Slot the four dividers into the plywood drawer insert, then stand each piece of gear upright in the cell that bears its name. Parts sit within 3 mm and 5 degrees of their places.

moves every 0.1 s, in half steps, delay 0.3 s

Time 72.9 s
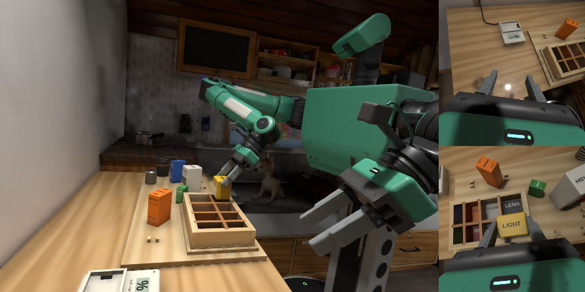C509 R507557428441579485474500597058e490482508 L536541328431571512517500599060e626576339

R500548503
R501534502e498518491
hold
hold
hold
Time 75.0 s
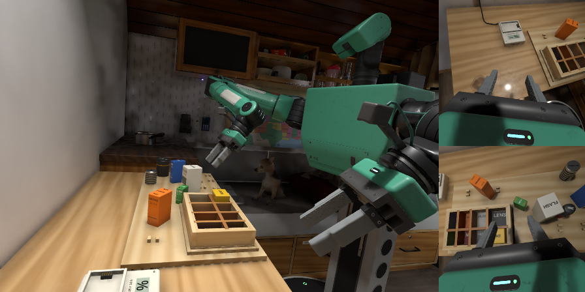C509 R496547444444580479465500594064e494476534 L536541328431571512517500599060e626576339

R440498591501484502500e574534621
R442498590501484502500e576536605
R442500590500484500500e578538591
R440502588500484500500e575536578
R440506588500484500500
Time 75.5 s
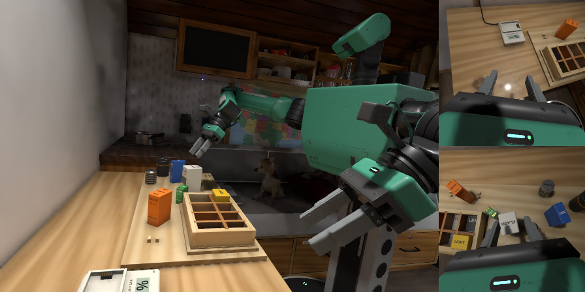C509 R479546468448580470451500587051e511482573 L536541328431571512517500599060e626576339

R450516575501486502500
R466532554501490502500
R481532531
R493516511
hold
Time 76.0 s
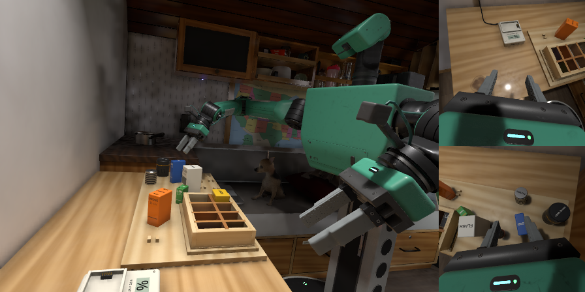C509 R464549491453580463439501579051e531492593 L536541328431571512517500599060e626576339

R504498499
hold
R500512497500498500500
R496538493
R495552491
